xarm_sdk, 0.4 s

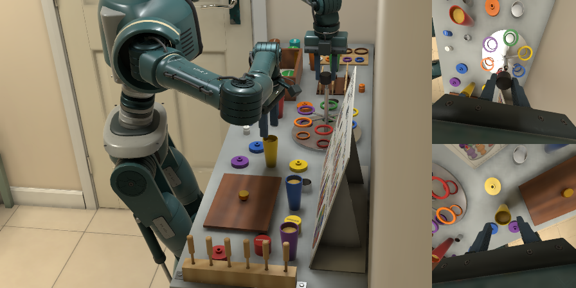R 331 -165 122, -1 1 -100, -48 -88 -1, 54. L 497 -34 198, -1 0 -100, 97 -24 -1, 31. Base. Camera 251 -1705 1009, -4 86 -52, 100 -1 -8
right.set_servo_cartesian([330.6, -165.1, 122.5, -179.6, 0.9, -28.4])
right.set_gripper_position(417)
left.set_servo_cartesian([497.3, -34.3, 197.8, -179.6, 0.0, 75.9])
left.set_gripper_position(239)
base.move(0.0, 0.0, 0.0)

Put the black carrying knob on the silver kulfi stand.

right.set_servo_cartesian([330.5, -164.7, 122.6, -179.6, 0.9, -28.4])
left.set_servo_cartesian([498.9, -34.3, 197.9, -179.6, 0.0, 76.0])
left.set_gripper_position(11)
base.move(-0.1, 0.0, 0.0)
